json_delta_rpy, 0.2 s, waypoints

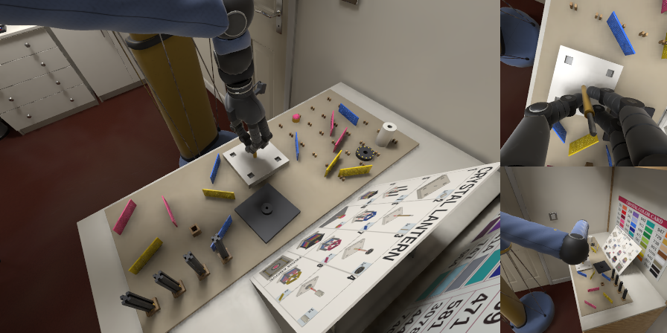R 645 -324 973, 6 3 -100, 99 -9 6, 0, tips 0 -10 176, 15 14 178, -15 2 175. Base. Camera 952 -676 1472, -41 45 -79, 80 60 -7

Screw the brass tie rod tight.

{"arm": {"position": {"x": 0.1, "y": 0.6, "z": 0.4}, "rotation": {"roll": -0.2, "pitch": -0.4, "yaw": -13.5}, "thumb": {"thumb_x": 0.0, "thumb_y": 12.3, "thumb_z": -5.7}, "index": {"index_x": 0.0, "index_y": -13.5, "index_z": -5.7}, "middle": {"middle_x": 0.0, "middle_y": -3.1, "middle_z": -1.4}}, "base": {"forward": 0.0, "left": 0.1, "turn_left": 0.0}}
